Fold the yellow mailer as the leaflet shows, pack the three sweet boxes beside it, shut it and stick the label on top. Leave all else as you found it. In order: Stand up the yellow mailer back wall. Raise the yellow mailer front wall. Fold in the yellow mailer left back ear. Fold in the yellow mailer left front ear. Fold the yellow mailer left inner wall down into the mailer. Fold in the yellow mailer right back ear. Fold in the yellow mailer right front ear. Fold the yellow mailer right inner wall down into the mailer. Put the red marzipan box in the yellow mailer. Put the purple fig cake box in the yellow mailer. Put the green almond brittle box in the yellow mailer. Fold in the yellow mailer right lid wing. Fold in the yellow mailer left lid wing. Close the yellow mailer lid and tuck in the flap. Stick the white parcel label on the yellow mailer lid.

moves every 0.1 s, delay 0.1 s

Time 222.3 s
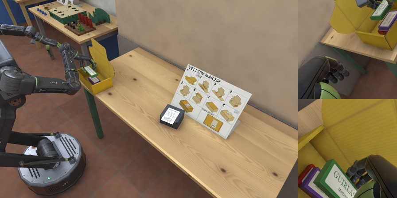C544 R388723559524592470578500562045t515518624i521578625m504578625r488573622l473575609e379705489 L317715601508600502403509476069t515495624i521411625m504411625r488411622l473409609e215662596

R501499497
R500501499
R505510505
R510521508
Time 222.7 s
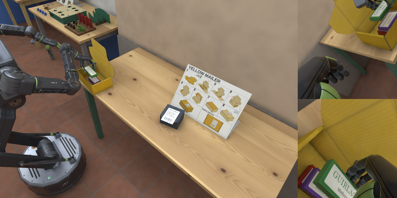C544 R388724560524593471578500562045t515518624i521578625m505578625r488573621l473575609e379705489 L318714600508600502403509476069t515495624i521411625m504411625r488411622l473409609e215662596

R508528506
R504530502
R502522500
R501512499
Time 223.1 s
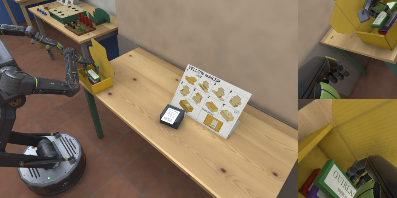C544 R391736562523593470578500562045t515518624i521578625m505578625r488573621l473575609e377709487 L318714600508600502403509476069t515495624i521411625m504411625r488411622l473409609e215662596

R500505499
R499503498
R499501498
hold
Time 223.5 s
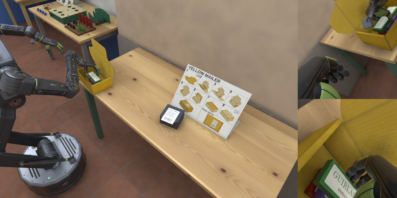C544 R391739562524593471578500562045t515518624i521578625m505578625r488573621l473575609e376710487 L318714600508600502403509476069t515495624i521411625m504411625r488411622l473409609e215662596

hold
Rt500510498i500495499m500496499r500499500 L508496502494497497500t500487500i500513500m500512500r500512500l500513501
R500500499t501500500i500499500m500499500r500499500 L517493506488494493500
Rt500498500i500502500m500502500r500502500l500502500 L520492509487493492500t500489500i500511500m500511500r500512500
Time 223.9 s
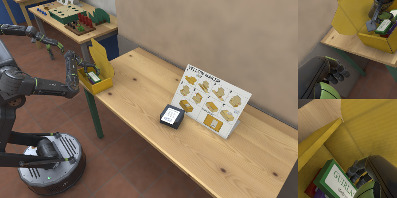C544 R391739562524593471578500562046t515518624i521578625m504578626r488573621l473575609e376710487 L320713601512599496404510473057t515489624i521418625m504417625r488417622l473417610e216662596

R500498498t500496500i500504500m500504500r500505500l500505500 L520492508487493492500i500502500m500501500r500505500
R499487498t500491500i500509500m500509500r500512500l500509500 L520492507486493492500i500501500m500502500
R499475498t500491500m500507500l500508500 L519492507486493493500t500496500i500503500
R498469498t500494500i500503500m500503500r500507500 L518492507486492493500t501488498i500508499m500505499
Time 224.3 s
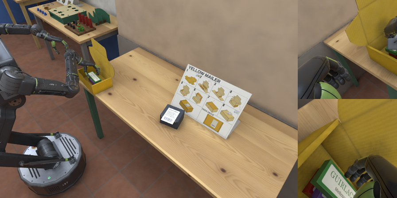C544 R391736562524593471578500562059t515511624i521585625m504585626r488581622l473582610e377710487 L330710605525594478410514460043t515482624i521424625m504423625r488424622l473422610e220664599

R498466497501500500500t500504500i500495500m500495500r500498500l499500500e508486506 L519493507487492492500t500496500i500502500m500501500
R496460493506499498500i500495500 L519493507487493492500t500503500i500498500
R495454489511498497500i500495500m500495500l500499500 L520492507487493492500
R494451488513498496500t500506500m500499500e515487494 L520492507486492492500
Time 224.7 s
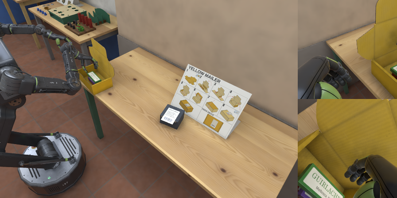C544 R390720561526594477577494563055t515512625i521582625m504582626r488582622l472583610e380705488 L338707608539584463417515447037t515478624i521427625m504425625r488424622l473422610e224666601

R494450489513498496500t500500499i501500500m500499500e531463492 L519493506486493492500
R494450489513498496500t500499500i500499500e537448490 L519493507487493492500
R495452489512498497500t500498500e530450490 L519493507487492492500
R494452489513498497500i500499500e522456491 L520494506487492492500
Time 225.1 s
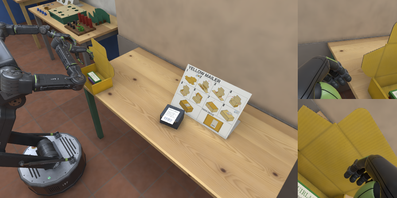C544 R388699557532595497574477563052t515513624i521581625m504581626r488581622l473583609e392691484 L348704612553570452425512435041t515481624i521425625m504425625r488424622l473422610e230668604

R494451489513498496500e516460492 L519494506486493492500
R495450490513498496500e514458490 L519493506486493492500
R498453493513498497500e512455488 L520493506487493492500
R512467506513498497500e511468483 L520493506487493492500
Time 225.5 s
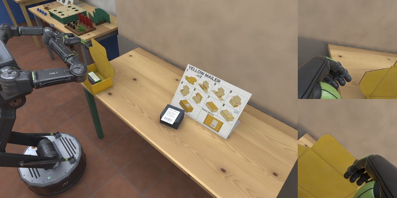C544 R385677554538591517570460559052t515513624i521580625m504580626r488581622l473583609e400672480 L357701615566551446434506425041t515481624i521425625m504425625r488424622l473422610e235671605

R527479520512497497500e507488485 L518493506487493493500
R536488529509498497500e504499491 L511495503492495496500
R538496533506499498500e500503500
R536501532e497510506 L500498499
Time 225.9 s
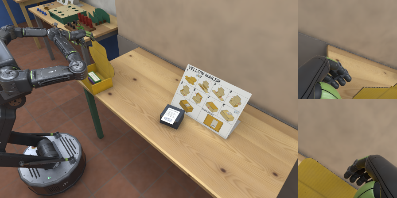C544 R397669564541586532567448554052t515513624i521580625m504580626r488581622l473583609e403664474 L363699618575537445441500420041t515481624i521425625m504425625r488424622l473422610e240674607

R532510528
R519528515
R505542503t500505500i500495500m500494500r500495500l500496500
R497530495 L500498497
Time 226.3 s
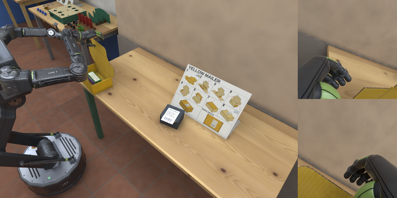C544 R408680574541585533566448553050t515514624i521579625m504579626r488580622l473582609e402672475 L363699618575537445441500419041t515481624i521425625m504425625r488424622l473422610e240674607

R494509493t500505500i500495500m500494500r500495500l500496500
R492499493t500504500i500495500m500494500r500495500l500496500
R492499494t500504500i500495500m500494500r500495500l500496500
R493499494t500504500i500495500m499494500r500495500l500496500
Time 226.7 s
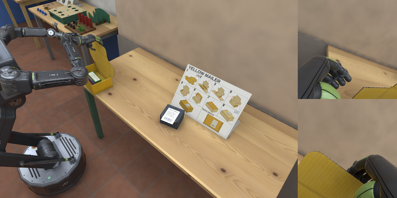C544 R405682572541585533566447553037t515520624i521572625m505571626r488573622l473577609e402674474 L363699618575537445441500419041t515481624i521425625m504425625r488424622l473422610e240674607

R494498493t500504500i500495500m499494500r500495500l500496500
R494498492t500504500i500495500m500494500r500495500l500496500
R494498493t500504500i500495500m500494500r500495500l500496500e502497498
R495498495t500504500i500495500m500494500r500495500l500496500
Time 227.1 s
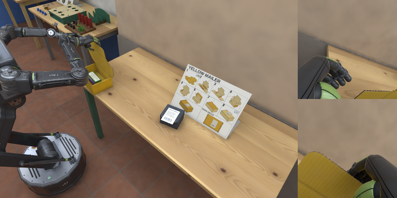C544 R402682569541585533566447553026t515524624i521566625m504564626r488567622l473572609e402674474 L363699618575537445441500419041t515481624i521425625m504425625r488424622l473422610e240674607

Rt500505500i500495500m500499499r500495500l500495500
Rt500505500i500495500m500500499r500495500l500495500
Rt500505500i500495500r500495500l500495500
Rt500505500i500494500r500495500l500495500
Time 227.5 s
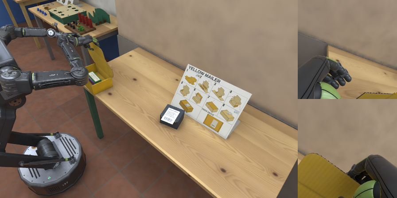C544 R402682569541585533566447553018t515529624i521561626m504562625r488562622l473567609e402674474 L363699618575537445441500419041t515481624i521425625m504425625r488424622l473422610e240674607

Rt500505500i500494500r500495500l500495500
R500499498t500505500i500494500r500494500l500494500 L500498497
Rt500505500i500499500r500494500l500495500 L500498496
Rt500505500r500494500l500494500
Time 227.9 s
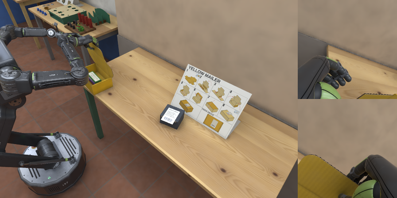C544 R402682569541585533566447553009t515535625i521555626m504562625r488556622l473561609e402674474 L363699617575537445441500420041t515481624i521425625m504425625r488424622l473422610e240674607

Rt500505500r500498499l500494500
Rt500504499i500496499m500499500r500498499l500499500
Rt501512495i499492497m500497499l500498499
R500499498t502519492i499488496m500495498r501497499l500497499
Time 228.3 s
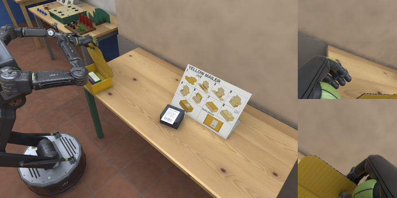C544 R402682569541585533566447553006t515537625i521554625m504562625r487554622l472558610e402674474 L363699617575537445441500420041t515481624i521425625m504425625r488424622l473422610e240674607

R497498495t502521491i499489496r501496498l500497499
R494497493m500497499
R492497493i499489495l501497499
R493498493m500499500
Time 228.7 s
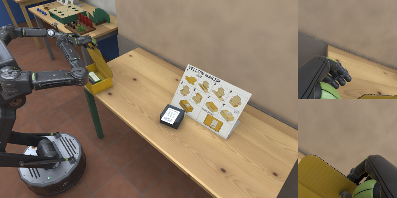C544 R400681568541585533566447554001t516539624i521552625m504557623r488553622l472557609e403674473 L363699617575537445441500420041t515481624i521425625m504425625r488424622l473422610e240674607

R493498493
R493498493l501498500
R493498493
R494498494502500499500l500499500
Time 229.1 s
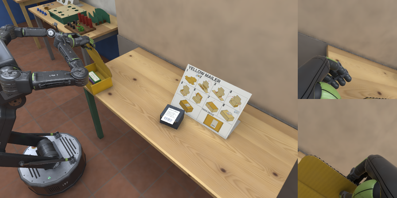C544 R397681565541585533566447553000t515539624i521552625m504557623r488553622l473556609e403674473 L363699617575537445441500420041t515481624i521425625m504425625r488424622l473422610e240674607

R499498498505500495500
R503499501507501491500
R501501499509501489500
R496503496509500489500
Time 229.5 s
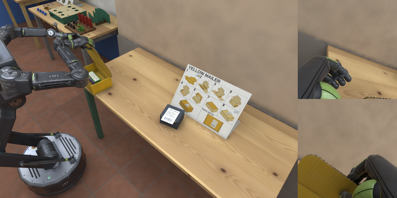C544 R398681565549578539561438549000t515539624i520552625m504557623r488554622l472557610e403676472 L363699617575537445441500419041t515481624i521425625m504425625r488424622l473422610e240674607

R494504494509500489500t502519493l501497499e500506496
R494505494509500489500
R496506495510501489500
R496508496510501489500
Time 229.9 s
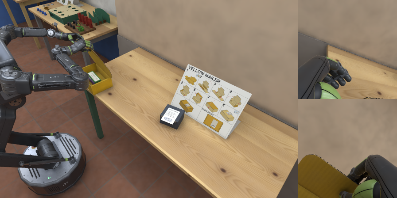C544 R396683564562561549548421538001t515539624i520552625m504557623r488554622l472558610e403681469 L363699617575537445441500420041t515481624i521425625m504425625r488424622l473422610e240674607

R497509497509500489500
R497510497509500489500
R498512497509500490500
R499515498508500491500
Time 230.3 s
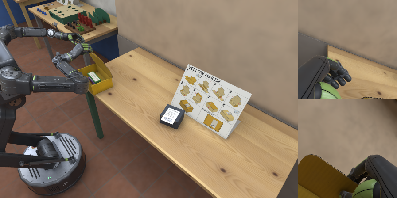C544 R395686563569546556536411529000t515540624i520553625m504557623r488554622l472558610e402685468 L363699617575537445441500420041t515481624i521425625m504425625r488424622l473422610e240674607

R500517499507501491500e496511501
R502520500507501492500t502516493i499486495e495511502
R505524503508500491500i499485495m500499500e494514502
R506527504508500490500e492516504
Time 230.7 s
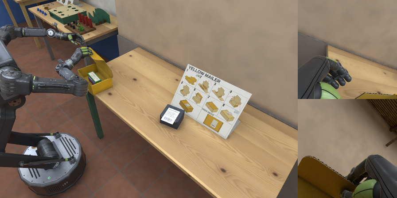C544 R395691563575528560522404517000t515542623i520554626m504557623r487555622l473556609e400689468 L363699617575537445441500420041t515481624i521425625m504425625r488424622l473422610e241674607

R505529503509500488500e490518506
R504525502509500489500
R502517501505500494500
R501510500t502511496i500489496r500497499
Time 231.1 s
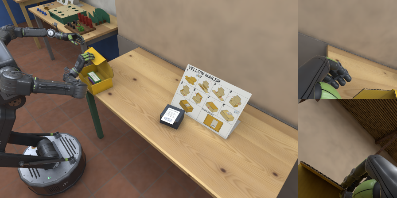C544 R396699564578505563504400503001t515541623i520556627m504557624r487555622l473555609e396697471 L363699617575537445441500419041t515481624i521425625m504425625r488424622l473422610e240674607

R499508499496500504500t500502500i500497499r500498499
R498508497495500506500t500498500i500500499m500501499r500500499l500502500
R497507497495500506500t500496500i500501499m500502499r501502499l500504500
R497504497495501505500t500494499i499505498m500504499r500506499l500509500
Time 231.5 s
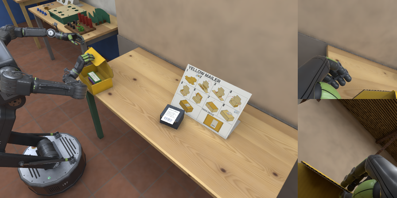C544 R395700564577509563507400506007t515538624i520560627m504560625r487559623l473555609e396697470 L363699617575537445441500419041t515481624i521425625m504425625r488424622l473422610e240674607

R497498496496501505500t500482500i500517499m500512500r501514499l500514501
R498494497497500504500i501517497m501516500r500514499
R500496498498500503500t500489501m501517500r501511498l500510500
Ri501501499m501512500r501508498l499507499
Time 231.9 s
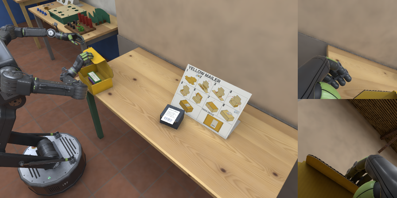C544 R394700563577516562513401510039t515522624i520576625m504575624r487573622l473570610e397696469 L363699617575537445441500419041t515481624i521425625m504425625r488424622l473422610e240674607

R500499498i501495501m500501501r501504499
Rm500492501l499503500
Ri500494501m500490501r500496501l500501500
R500497498499500501500i500494500r499495501
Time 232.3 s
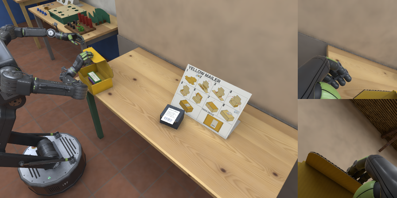C544 R394700563577517562514402511041t515521625i521577626m504577625r488579620l472576609e397696469 L363699617575537445441500419041t515481624i521425625m504425625r488424622l473422610e240674607

R499493497498500502500t500497500i500497500m500498500r499498501l500501500
R494492492498500502500
R488494484i500499499m499500499
R487496479497499505500l500501500e501506486
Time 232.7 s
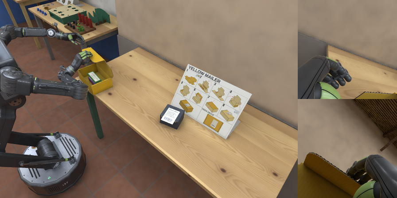C544 R392697561576521562516402513041t515519625i521574626m504575626r487576621l473577609e398695468 L363699617575537445441500419041t515481624i521425625m504425625r488424622l473422610e240674607

R489495477493498510500m500501500e503504480
R495494475491497513500
R502494474490496514500i500499500
R508495475490495514500
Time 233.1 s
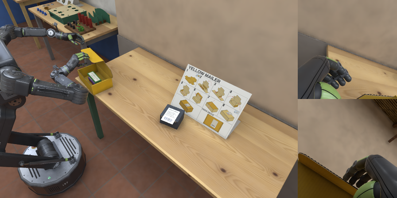C544 R388696551569539561530408525042t515518625i521574625m504576626r487576621l473578609e399696459 L363699617575537445441500420041t515481624i521425625m504425625r488424622l473422610e240673607

R512495476490496515500i499499500
R514496477490496515500i499500500e510477466
R515496478490496515500i500501500m500498499e509473464
R515496478490496515500e506473462
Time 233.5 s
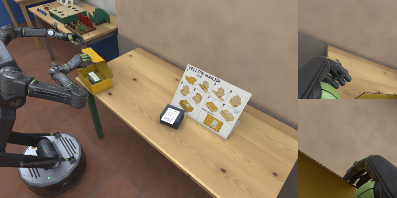C544 R394695539551564557549424543042t515518625i521574625m504577626r487576621l473578609e405685440 L363699617575537445441500420041t515481624i521425625m504425625r488424622l473422610e240674607

R515496478490496514500m500497499e503473461
R515496477490496514500i500501500e499472461
R515496478490496515500
R516497480496497516500m499500500
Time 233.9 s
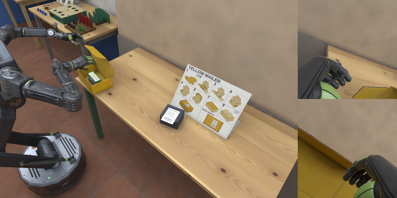C544 R399695531535580549559441555041t515518625i521575625m504574625r487576621l473578609e405676427 L363699617575537445441500420041t515481624i521425625m504425625r488424622l473422610e240674607

R519499482504499516500m500501501
R522501483508500516500
R523502482510500516500
R523501483510500516500
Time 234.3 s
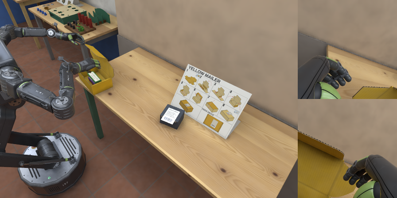C544 R407695524513583554570453554042t515518625i521575625m504575626r487576621l473578609e400670410 L363699617575537445441500419041t515481624i521425625m504425625r488424622l473422610e240674607

R523501484509500516500
R523501485509501516500
R523502486510501516500
R524502489510500516500
